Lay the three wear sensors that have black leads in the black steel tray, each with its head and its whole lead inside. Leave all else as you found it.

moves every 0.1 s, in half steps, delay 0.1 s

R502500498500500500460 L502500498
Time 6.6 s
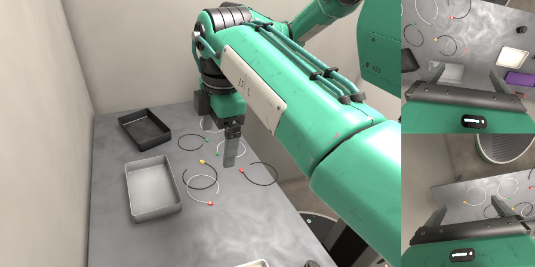C537 R523598446501600500531500405110e590574502 L510582346500600500531500405110e549538262

R497504486500504500460e486494503 L504500494
R490508465500510502460e466484508 L507500488
R483514439498518502460e435474509 L513502475
R476520419498526500460e408474499 L518502463
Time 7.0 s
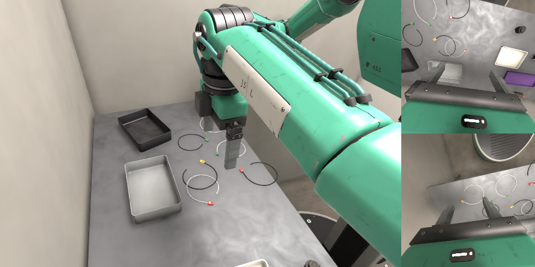C537 R520599439500600500524500403049e582570504 L511582343500600500531500405110e550538259

R471522408498534500475e397488479 L523500451
R502504500500502500500 L499500510
hold
L495502520
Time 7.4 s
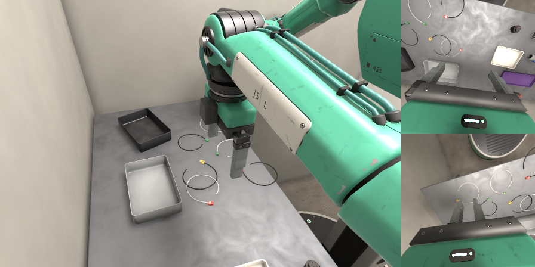C537 R520600437500600500521500402024e579570503 L512581342500600500531500405110e551539258

hold
hold
hold
Re507518488
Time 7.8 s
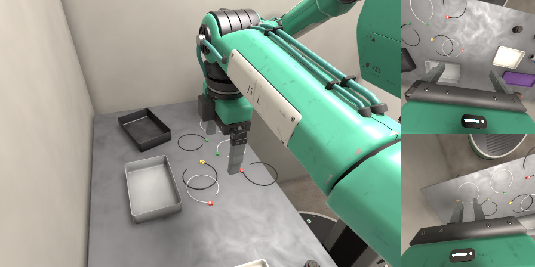C537 R520600436500600500521500402024e579570503 L512582342500600500531500405110e551539258

Re513540473
Re514548465
hold
Re503514490
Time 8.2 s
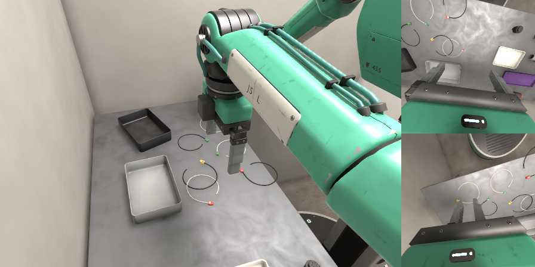C537 R520600436500600500521500402024e582578498 L512582342500600500531500405110e551539258

hold
hold
hold
R502522462500514500500e472492501 L507502488
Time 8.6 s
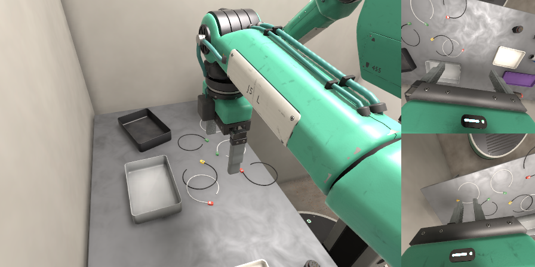C537 R520601436500600500520500402024e582578497 L512582342500600500531500405110e551539258

R500544424498528500500e444490495 L513502477
R497554404498542500500e431500480 L520500457
R497556398498550500500e428512462 L527500439
R493554394498556500500e427518448 L534500428
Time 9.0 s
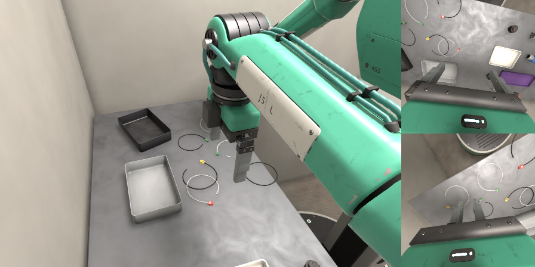C537 R519613415500600500488500401024e568579493 L516582332499600500531500405110e555539250

R485550393498558500500e423520440 L536500422
R465540398498556500500e420522428 L538500418
R447530403498550500500e424524418 L538502420
R438528413498536500500e434520417 L534500426
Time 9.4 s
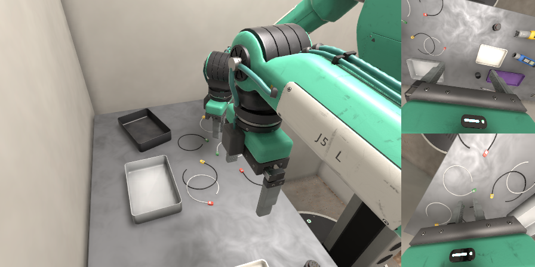C537 R511620397500600500454500411024e551584478 L523581316499600500531501405110e568538235

R444532427500522500500e454520426 L529500435
R462540452500512502500 L522500453
R483540477498504502500 L518500471
R496526494 L509500488
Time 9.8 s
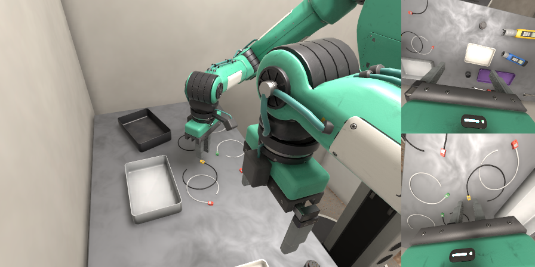C537 R503628386500600500445501417024e546587467 L527581305499600500531501405110e576537227

L504500496
hold
hold
hold
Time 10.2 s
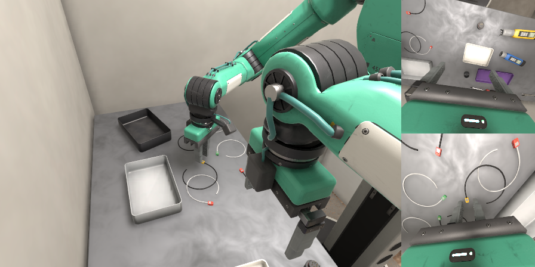C537 R503629386500600500445500417024e546588466 L528581305500600500531500405110e577537227

hold
L502502502
R502502502
L502502502
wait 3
R502502502
R502504504
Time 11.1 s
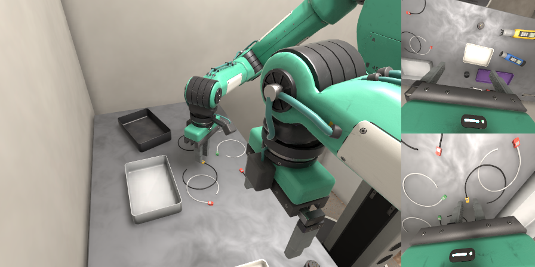C537 R503629386500600500445500417024e546588467 L528581305500600500531500405110e577537227

R502508506
R502508506
R502508504
R502510502
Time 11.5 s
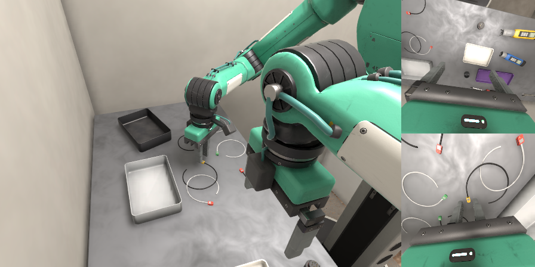C537 R503630387500600500445500417024e547588468 L528581305500600500531500405110e577537227

R502512500
R502512498
R502512498
R502510500
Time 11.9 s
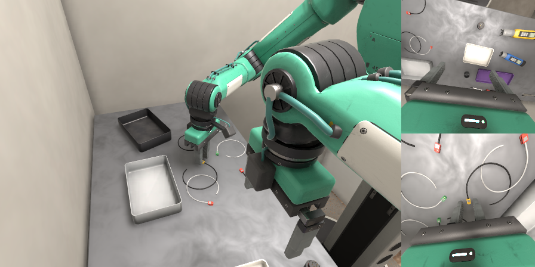C537 R503633387500600500445500417024e548588468 L528581305500600500531500405110e577537227

R500510502
R500512502
R502512500
R502500500
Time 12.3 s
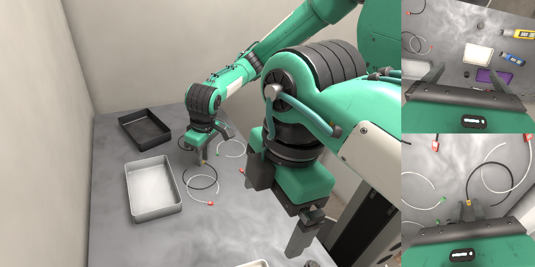C537 R503634387500600500445500417024e548588467 L528581305499600500531500405110e577537227

hold
hold
hold
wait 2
R502502500500500500483
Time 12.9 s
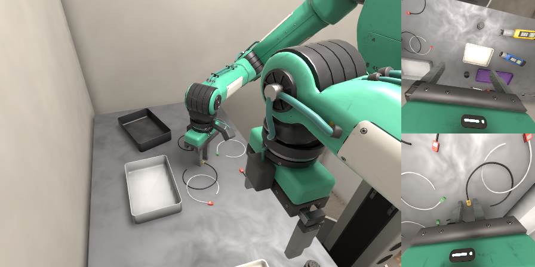C537 R503634387500600500445500417024e548588468 L528581305500600500531500405110e577537227

hold
hold
hold
hold
R502500500500500500497
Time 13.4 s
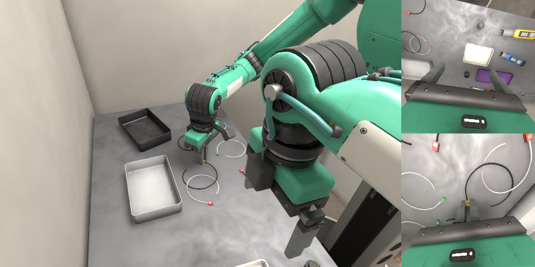C537 R503634387500600500445500417008e548588468 L528581305500600500531500405110e577537227

hold
hold
R505492488500482502500
R507482474500462502500
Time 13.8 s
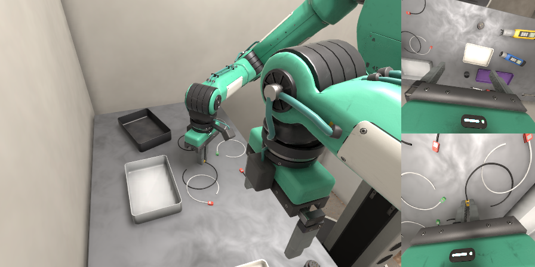C537 R503634386500600500449500414008e547588467 L528581305500600500531500405110e577537227

R508480464500448500500
R510484462502440500500
R510486462500434500500
R510488464500432500500
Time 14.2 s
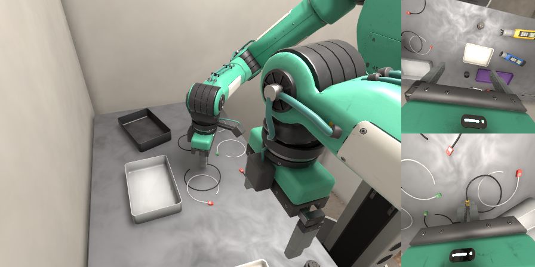C537 R504630378500600500490500400008e540586463 L528581305500600500531500405110e577537227

R510490464500434500500
R510490464500436500500
R510490464500436500500
R510490464500434500500
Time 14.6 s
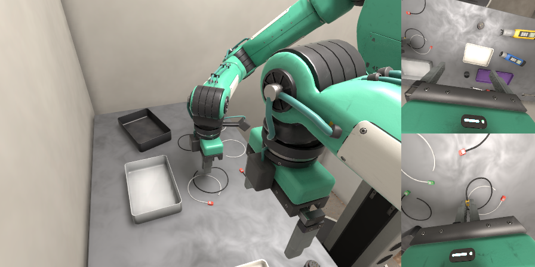C537 R506627370500600501544501410008e534583458 L528581305500600500531500405110e577537227

R512490461498436500500
R512490459498442500500
R510490462500456502500
R507492472500476502500
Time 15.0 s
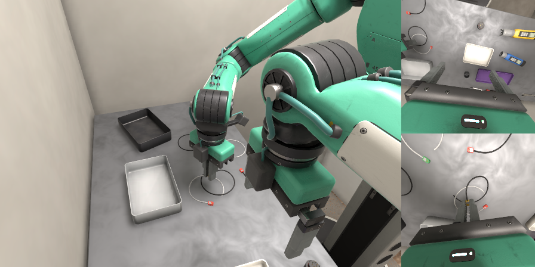C537 R508625362500600500573500432008e528580452 L528581305500600500531500405110e577537227

R507496484500490500500
hold
R502500500
hold
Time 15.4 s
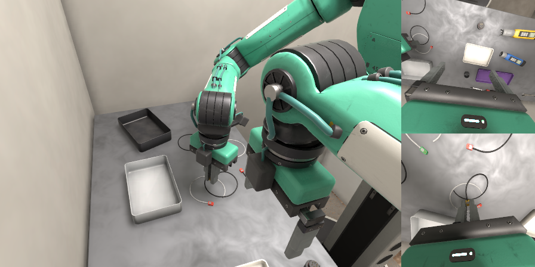C537 R508624360500600500576500435008e527580450 L528581305500600500531500405110e577537227

hold
hold
hold
hold
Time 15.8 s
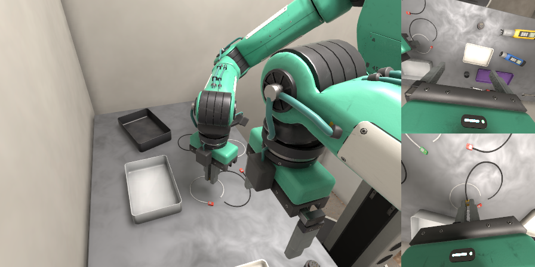C537 R508624360500600500576500435008e527580450 L528581305500600500531500405110e577537227

hold
R502494500e496486500 L502494500e500492500
R502480500e494474500 L502480500e500480500
R500464502e496464500 L502466500e500466500
R502454502e498460500 L502454502e498458500
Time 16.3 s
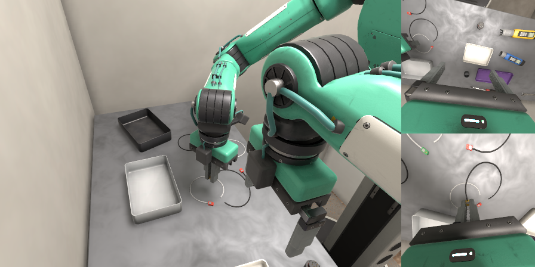C537 R508621360500600500576500435008e527575450 L528578305500600500531500405110e577533227

R502452500e498458498 L502450502e498456500
R502456500e498458498 L502456502e498458500
R502462500e500460498 L502462500e500460500
R500462500e500460500 L502462500e500460500
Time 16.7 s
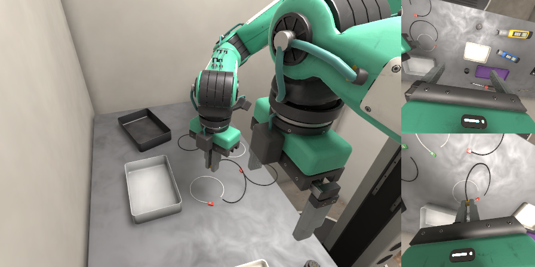C537 R508611360500600500576500435008e526566450 L528568305500600500531500405110e577523227

R502462500e500460500 L502462500e500462500
R502460502e500460500 L502460500e500460500
R502462502e500460500 L502460500e500460500
R502464500e500462498 L502464502e500462500
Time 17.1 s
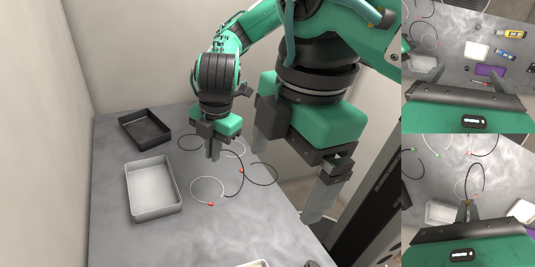C537 R508602360500600500576500435008e526558450 L528559305500600500531500405110e577515227

R502462500e500460498 L502462502e500462500
R502462500e500458500 L502462500e500460500
R502472502e502462500 L502472500e502464500
R502486502e504476500 L502486500e502480500
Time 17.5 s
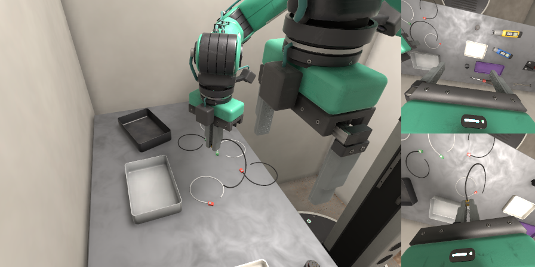C537 R508594360500600500576500435008e527549450 L528551305500600500531500405110e577506227

Le500494502
R502502500
hold
L504500502
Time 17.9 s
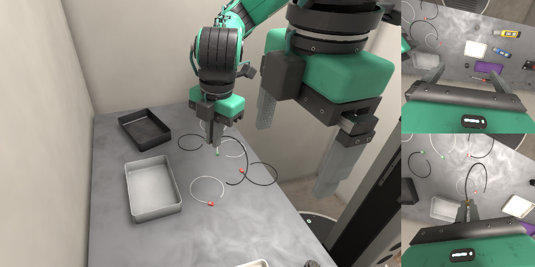C537 R508593360500600500576500435008e527548450 L528550305500600500531500405110e577506227

hold
hold
hold
hold
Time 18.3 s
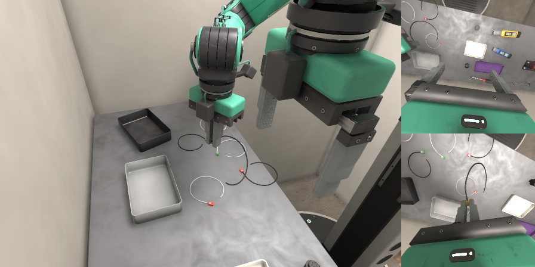C537 R508593360500600500576500435008e527548450 L528550305500600500531500405110e577506227

hold
hold
hold
R487500513
R473500527
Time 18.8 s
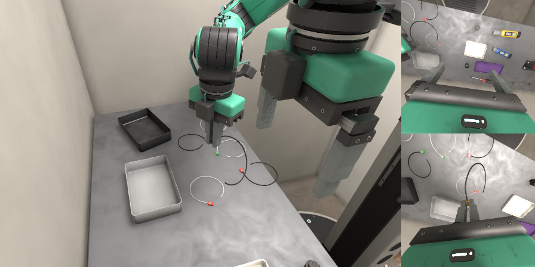C537 R507593361500600500576500435008e527548451 L528550305500600500531500405110e577506227

R458500540500502500500
R449502549
R437502561500502500500
R428500568500504500500
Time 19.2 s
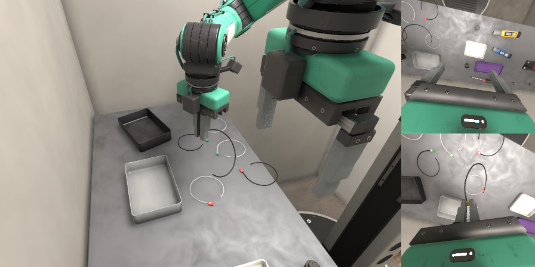C537 R498593370500600500575500434008e527544459 L528550305500600500531500405110e577506227

R426500570500504500500
R424500570500504502500
R424500570500504502500
R424500570500504500500
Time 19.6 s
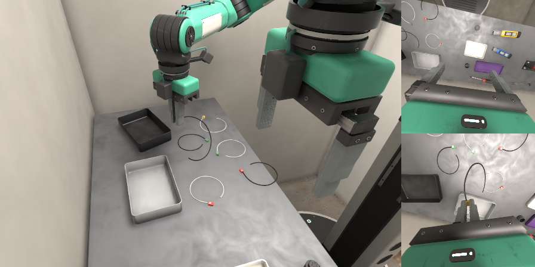C537 R480593387500600500573500432008e527538467 L528550305500600500531500405110e577506227

R426502570500504500500
R424502570500504502500
R426500570500504502500
R424500570
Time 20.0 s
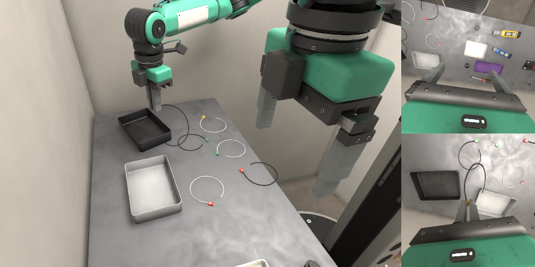C537 R465593400500600500571500430008e526533471 L528550305500600500531500405110e577506227

R426500568500504500500
R430500567500504502500
R437500559501502510500e490480505
R447500549501502516500
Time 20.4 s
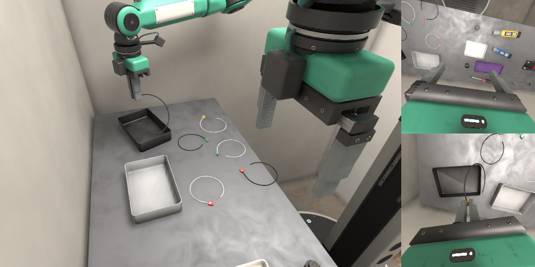C537 R449593415499600499569500428008e524530471 L528550305500600500531500405110e577506227

R460498538501502516500
R475500527499500512500
R487502513500500508500
hold
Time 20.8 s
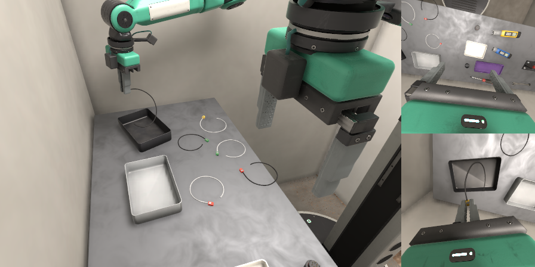C537 R441593423490599500569507428008e524528474 L528550305500600500531500405110e577506227

R502500500
hold
hold
hold
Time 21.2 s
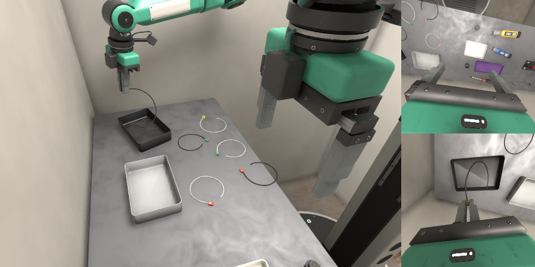C537 R441593423489599500569508428008e524528474 L528550305500600500531500405110e577506227

R502500498
hold
hold
hold
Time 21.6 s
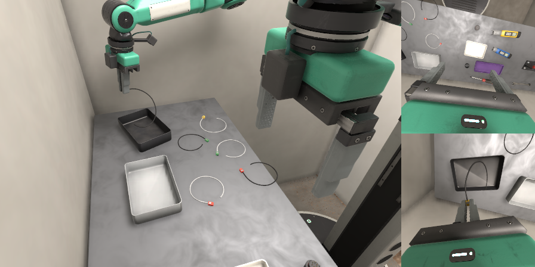C537 R441593423489599500569508428008e524528474 L528550305500600500531500405110e577506227

hold
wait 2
Re502512492
Re511532485
R502500500e515548475
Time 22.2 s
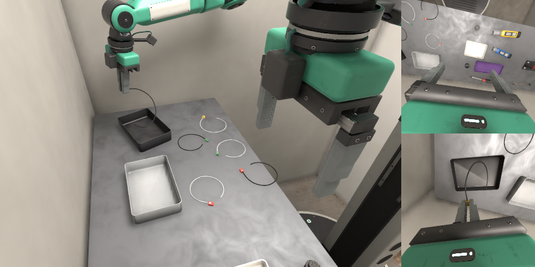C537 R441593423489599500568508428008e525531473 L528550305500600500531500405110e577506227

Re518552469
Re518552465
Re518550463
Re518550459
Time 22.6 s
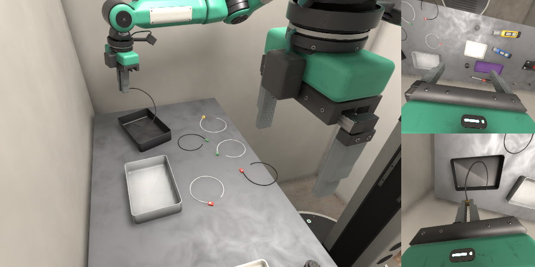C537 R441593422489599499569507428008e530543466 L528550305500600500531500405110e577506227

R502500502e518546453
Re517546449
Re515542445
R502502500e513534449
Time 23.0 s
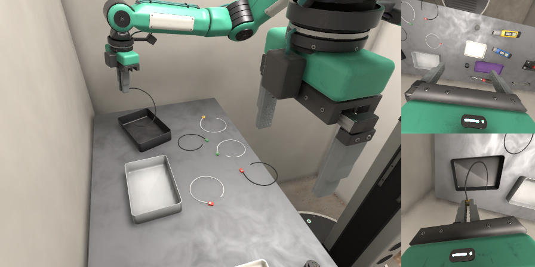C537 R441593423489599499569507428008e533552455 L528550305500600500531500405110e577506227

Re506518468
L502502500
hold
hold
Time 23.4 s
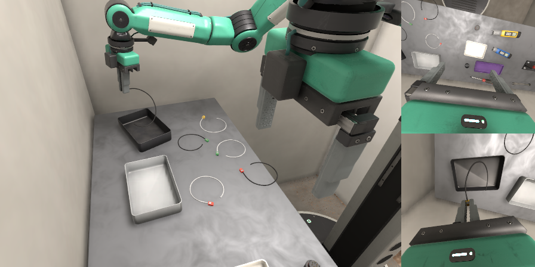C537 R441593423489599500569507428008e534555451 L528550305500600500531500405110e577506227

hold
R502516500
R504536502
R504556502
R502568502
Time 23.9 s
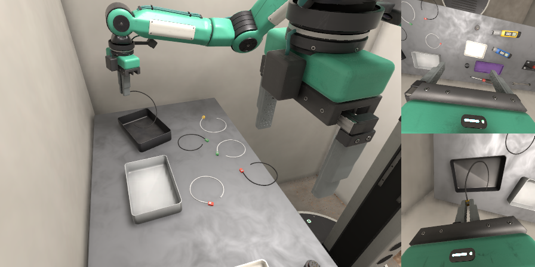C537 R441598423489599500569508428008e536556451 L528550305500600500531500405110e577506227

R502580500502502500500
R502586500
R502584500
R502580500
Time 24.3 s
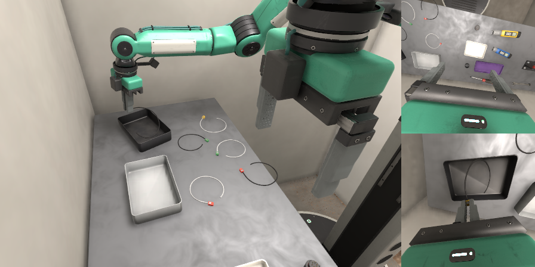C537 R441616423490599501568508427008e537558447 L528550305500600500531500405110e577506227

R502570500
R502556498
R500540500
R502528500
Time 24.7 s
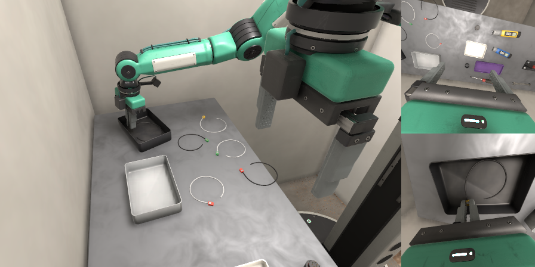C537 R441631423489599501568508427008e536559444 L528550305500600500531500405110e577506227

R502514500
hold
hold
R502500500498500500510
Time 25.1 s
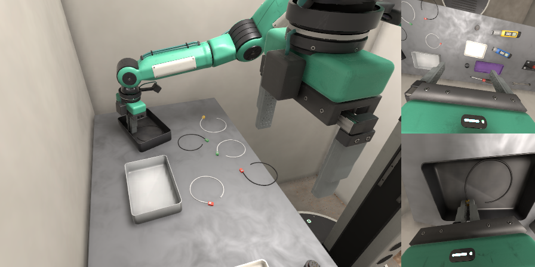C537 R441632423489599501568508427008e536559443 L528550305500600500531500405110e577506227

hold
hold
hold
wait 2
R502478500
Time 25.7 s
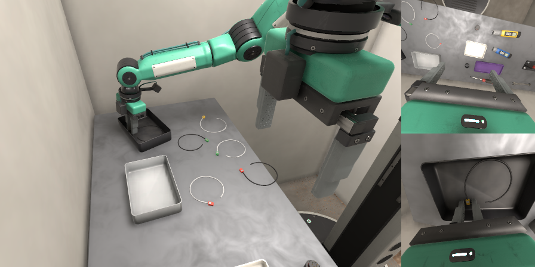C537 R441632423489599500568507427018e536559443 L528550305500600500531500405110e577506227

R504454500502496500500
R510430501502488498500
R522420497502476494506
R548432492503462488500
